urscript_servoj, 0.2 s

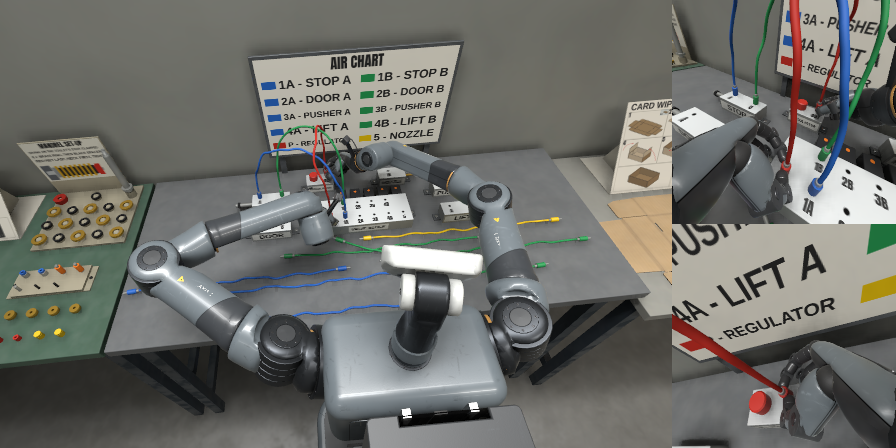R joints 90 32 -91 53 -62 32 -116, 722 111 55, -5 81 -59, 93 -18 -32, 0, tips 10 35 107, 24 53 110, 6 46 63, -14 43 56. L joints 80 79 -72 127 -128 68 -40, 537 106 49, 41 -54 -74, -69 -71 13, 0, tips 15 -34 108, 25 -57 110, 6 -45 63, -14 -43 56. Torso joints 517. Base. Camera -157 119 854, 64 -3 -77, -8 -100 -3
servoj([1.5713, 0.5620, -1.5914, 0.9225, -1.0735, 0.5507, -2.0169]) # right
rq_move(255) # right
set_thumb([0.010, 0.035, 0.107]) # right
set_index([0.024, 0.053, 0.110]) # right
set_middle([0.006, 0.046, 0.063]) # right
set_ring([-0.014, 0.043, 0.056]) # right
servoj([1.3882, 1.3736, -1.2567, 2.2194, -2.2303, 1.1829, -0.7002]) # left
rq_move(254) # left
set_thumb([0.015, -0.034, 0.108]) # left
set_index([0.025, -0.057, 0.110]) # left
set_middle([0.006, -0.045, 0.063]) # left
set_ring([-0.014, -0.043, 0.056]) # left
set_torso([0.517])
set_base([0.000, 0.000, 0.0000])

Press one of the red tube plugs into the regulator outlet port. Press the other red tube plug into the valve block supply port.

servoj([1.5714, 0.5646, -1.5908, 0.9270, -1.0778, 0.5487, -2.0133]) # right
set_thumb([0.021, 0.060, 0.092]) # right
set_index([0.023, 0.031, 0.091]) # right
servoj([1.3824, 1.3643, -1.2644, 2.2120, -2.2337, 1.1818, -0.7008]) # left
set_thumb([0.020, -0.058, 0.093]) # left
set_index([0.023, -0.034, 0.093]) # left
set_middle([0.006, -0.045, 0.064]) # left
set_torso([0.516])
set_base([0.000, 0.000, -0.0003])
